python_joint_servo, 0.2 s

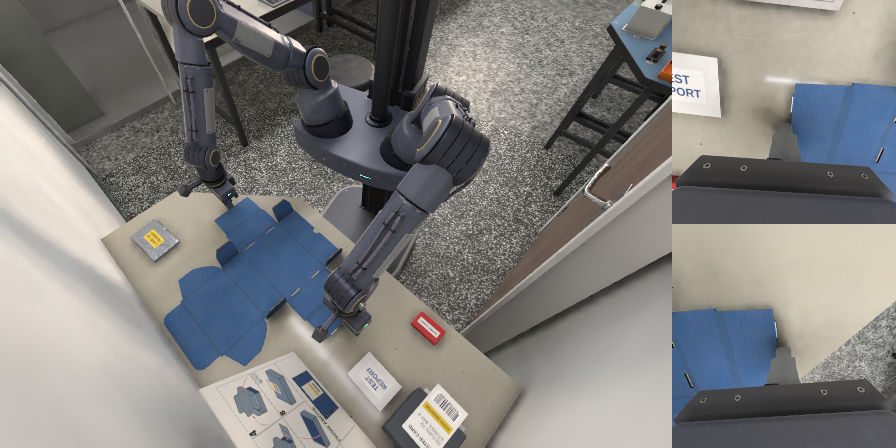R joints 5 43 -10 107 -28 29 27, 438 -281 17, 0 -1 -100, -26 -96 1, 0. L joints 5 58 3 77 -32 48 4, 570 217 17, 0 1 -100, -26 -97 -1, 0. Torso joints 517. Base. Camera 767 327 839, -45 -29 -85, -51 86 -3
right.servo_j([0.095, 0.743, -0.178, 1.870, -0.489, 0.507, 0.471])
right.gripper.move(0.000)
left.servo_j([0.091, 1.008, 0.056, 1.344, -0.555, 0.843, 0.062])
left.gripper.move(0.000)
torso.move(0.517)
base.move(0.000, 0.000, 0.000)

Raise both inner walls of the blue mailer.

right.servo_j([0.075, 0.698, -0.161, 1.876, -0.472, 0.551, 0.470])
left.servo_j([0.074, 0.971, 0.067, 1.360, -0.539, 0.873, 0.065])
